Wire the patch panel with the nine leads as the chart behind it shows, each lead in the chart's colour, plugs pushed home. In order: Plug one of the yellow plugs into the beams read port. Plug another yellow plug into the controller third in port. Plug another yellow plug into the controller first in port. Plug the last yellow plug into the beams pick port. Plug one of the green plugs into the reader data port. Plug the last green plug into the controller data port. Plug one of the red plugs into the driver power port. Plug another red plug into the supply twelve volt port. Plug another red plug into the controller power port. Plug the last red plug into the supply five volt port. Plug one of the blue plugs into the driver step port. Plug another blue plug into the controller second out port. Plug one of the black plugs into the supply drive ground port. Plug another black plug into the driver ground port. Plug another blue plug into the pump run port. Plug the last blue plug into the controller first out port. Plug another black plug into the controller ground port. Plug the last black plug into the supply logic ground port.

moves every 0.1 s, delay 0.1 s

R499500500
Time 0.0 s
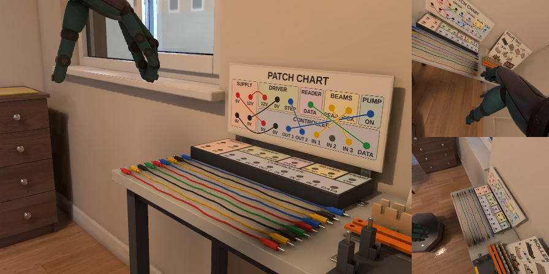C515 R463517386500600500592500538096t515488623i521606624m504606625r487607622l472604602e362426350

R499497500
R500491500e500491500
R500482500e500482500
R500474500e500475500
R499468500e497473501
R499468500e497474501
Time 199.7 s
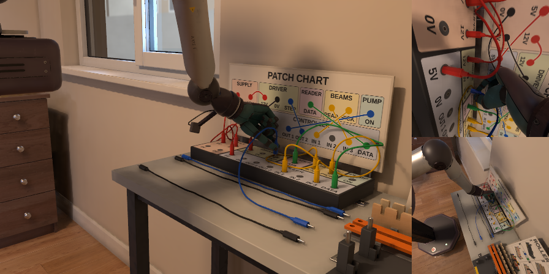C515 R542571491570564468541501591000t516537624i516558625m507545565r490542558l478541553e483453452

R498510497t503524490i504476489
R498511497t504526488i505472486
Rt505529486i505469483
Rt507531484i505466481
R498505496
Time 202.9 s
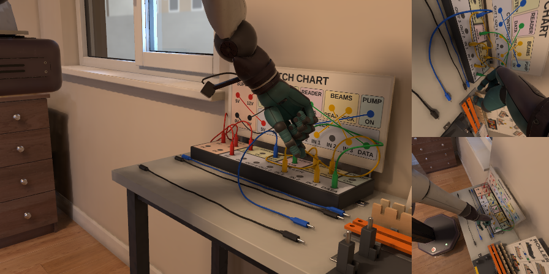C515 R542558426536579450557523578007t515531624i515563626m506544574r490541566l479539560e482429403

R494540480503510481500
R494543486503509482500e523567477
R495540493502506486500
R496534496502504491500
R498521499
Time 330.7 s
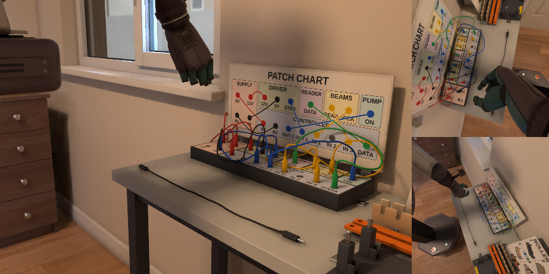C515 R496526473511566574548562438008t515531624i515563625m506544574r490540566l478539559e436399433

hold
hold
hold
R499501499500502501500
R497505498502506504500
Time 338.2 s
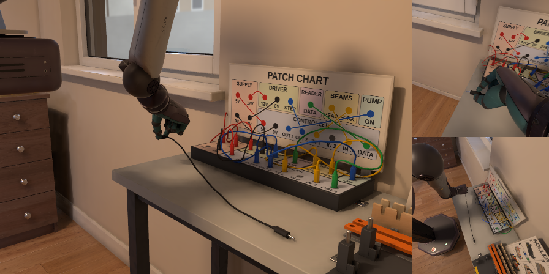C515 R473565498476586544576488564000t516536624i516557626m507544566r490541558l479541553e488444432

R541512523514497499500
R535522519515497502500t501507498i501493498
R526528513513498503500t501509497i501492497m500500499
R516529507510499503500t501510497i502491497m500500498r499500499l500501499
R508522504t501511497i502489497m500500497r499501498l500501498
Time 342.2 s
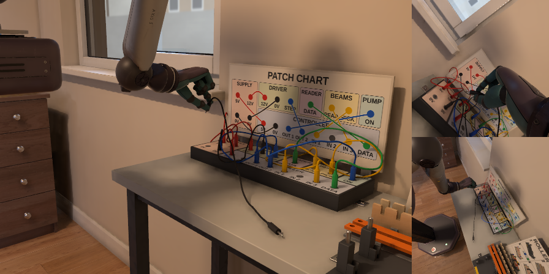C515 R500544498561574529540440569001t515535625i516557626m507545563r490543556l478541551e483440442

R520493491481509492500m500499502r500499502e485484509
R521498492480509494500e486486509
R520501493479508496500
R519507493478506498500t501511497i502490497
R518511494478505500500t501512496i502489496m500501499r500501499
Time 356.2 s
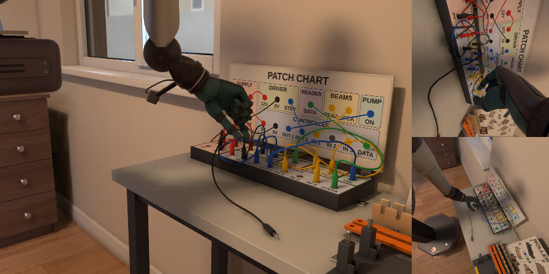C515 R518555453552573456559506581007t515531624i515563626m506543574r490540566l478539559e476427434

R509521448499516499500e519521486
R508521450499518498500e519523489
R508521452498519497500e518525492
R507521455498519497500
R507522458499519497500
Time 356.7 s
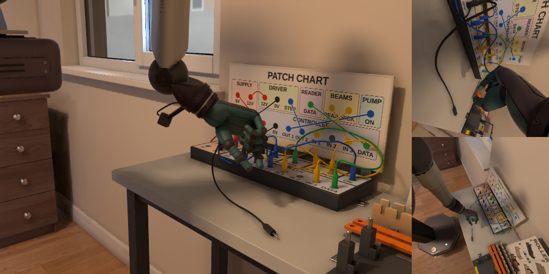C515 R522566428539571441580506560007t515531624i515563626m506543574r490540566l478539559e486438428

R507522461499520496500
R507522464499520496500
R507522468499519496500
R506523475499515496500
R504522482499511497500e510528497
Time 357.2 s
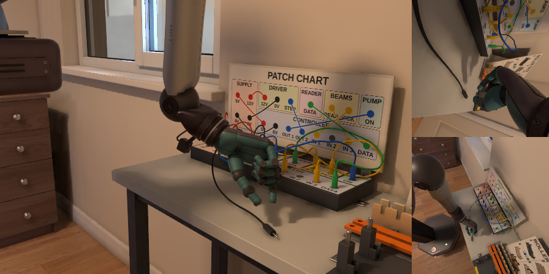C515 R524575413525569432593502537007t515531624i515563626m506543574r490540566l478539559e491448427

R502516490
hold
hold
hold
R498505500500496500500
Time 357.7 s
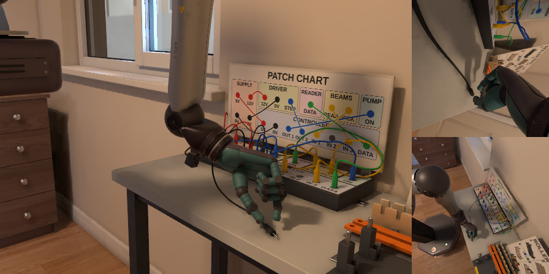C515 R525580409522568430595500530007t515531624i515563626m506543574r490540566l478539559e494455426

R497510500500492500500
R497513500
R498513500
R499509500
hold
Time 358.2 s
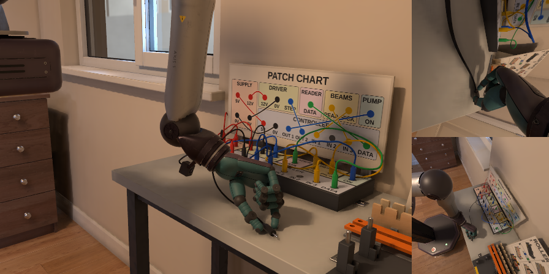C515 R525585410527568432593500537007t515531624i515563626m506543574r490540566l478539559e495459426

hold
hold
Rt501505500i501495500
hold
Rt501506500i501494500
Rt500505500i501493500
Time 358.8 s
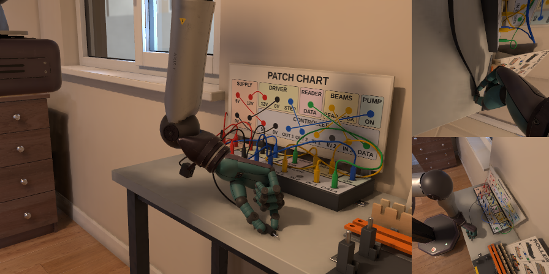C515 R525585410527568431593500537003t515534625i515561626m506543574r490540566l478539559e495460426

Rt500505500i501492499
Rt500503499i501494498
Rt501507497i502490496m500500498r500500499l501500499
Rt502511496i503486495m500500497r500500497l501500497
R497496500501499501500t502512496i503485495m500500497
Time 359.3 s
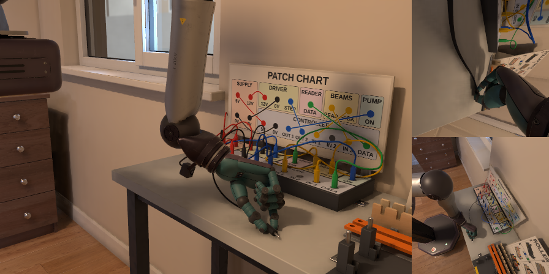C515 R525585410527567432593499537000t515537624i516559626m506544573r490540565l479539558e495460426

R497484501501499502500m500500497r500500497l501500497
R500469507501497503500m500500497r500500497e490465497
R503456515501495504500t501508498i501489497m500500497l500500498e484450497
R505451523502492505500t501505499i500492498m500500497r500500497l500500498e478444497
R507450529503491505500m500500497r500501498l500501498e473443498
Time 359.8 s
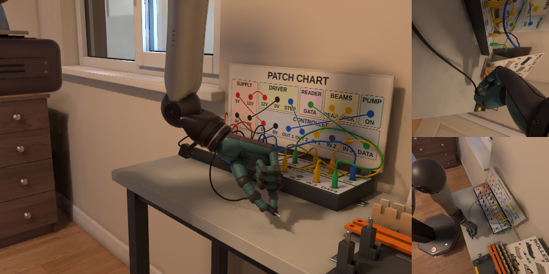C515 R526574413528570434591503541000t515536625i516558626m506544569r490540561l479540555e492450425

R510452532504490505500t501507498i501493498l500501499e471447498
R514453534505489504500i501494498r499502500e470452497
R519457536505489501500e475462496
R523463536506489497500
R527477535507491493500
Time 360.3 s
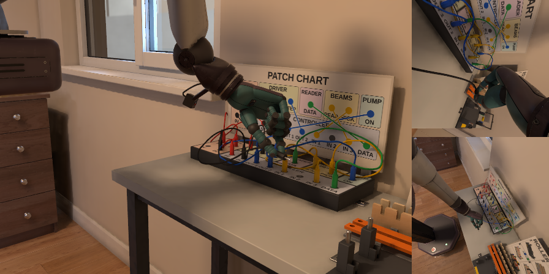C515 R532553429534575443583504555000t515536625i516558626m506544566r490541559l479541554e480427424

R530496532507492488500m500500501
R530517527506494485500i501493498
R526535521506496484500t501508497i501491497m500501500r500500499
R520545515505497485500t501510497i501490497m500501498l500500499e534565508
R514550510503498487500t502511496i502489496r500501498l500501498e530568508
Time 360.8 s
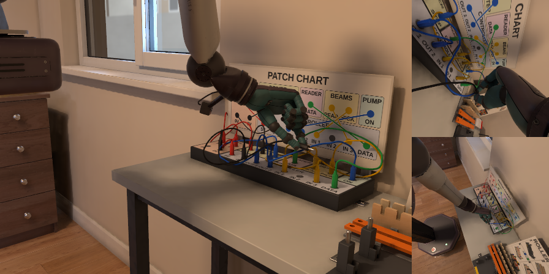C515 R546559443555571455576482563000t515536625i516558626m506545566r490541559l478541553e488440426

R509546506502499490500t502512496i502488496m500500497r500501498
R505539503501499493500t501513496i502487496r500501498
R502527501t501511496i502489496m500500498
R500515500501500498500t501507498i501493498
Rt501506499i501494498m500500501r500500501l501500501
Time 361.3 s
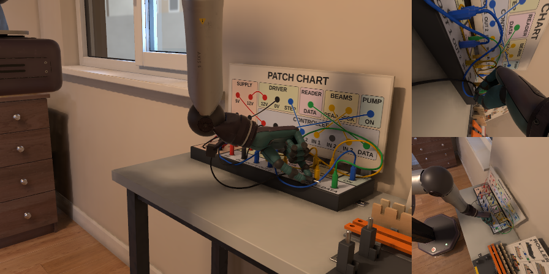C515 R550575445562566457573473563000t515536624i516557626m506545563r490543557l478542552e494460429

Rt501507498m500499502l501499501
Rm500499503r500499502l501499502
hold
R499500500t501505499i501494498m500500502
R499502499r500500501l500500501
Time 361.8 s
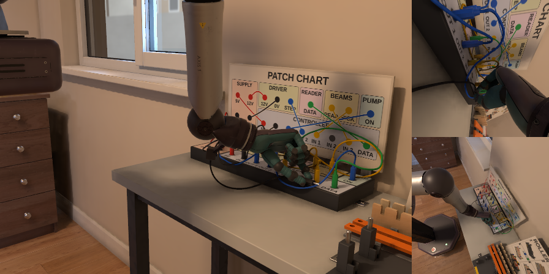C515 R550575445562566457573473563000t515536624i516558626m506544566r490542559l479541553e494460429

R499503499
R499504499m500500501r500500501
R499504499t500505499i500495499l500500501
R499503499t501504499i501496499m500500502r500499501
Ri501495499m500500502r500499502l501499502
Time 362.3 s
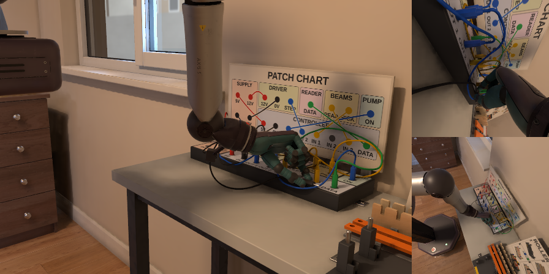C515 R549576445562566457573472563000t514536625i516559626m507544568r490541560l478541555e495462429

Rt501503499i501494498m500500502
Rm500500502r500500502
Rl500500501
hold
Ri501495499m500500501r500500501l500500501
R499503499
hold
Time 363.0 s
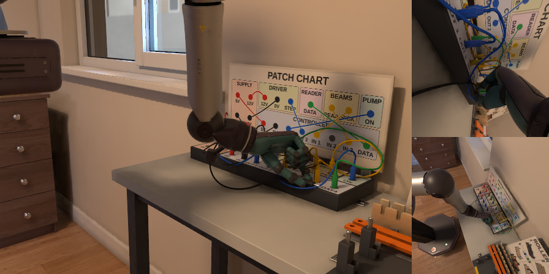C515 R550576445562566457573472563000t514536624i516559626m507544571r490541563l479540557e495462429

hold
hold
hold
R495487503501500501500t502504499i501493498m500500501
R492472507503501502500t502509498i502488497m500500499r500500499
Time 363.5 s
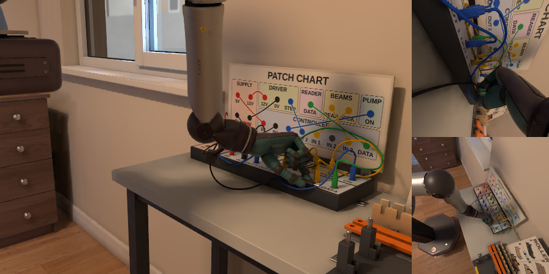C515 R549577445562566457573472563000t514536624i516559626m507544571r490541563l479539557e495462429

R490456513507503504500t502512497i502486496m500500497r500500497l500500498e488454492
R488449517511505507500t501509498i501491497e484446487
R487448519514507508500t501507498i501492497m500500497r500500497l501501498e481446485
R487452522516508509500m500500497r500501498l501501498e479450486
R486458523517509509500i501493498m500500498
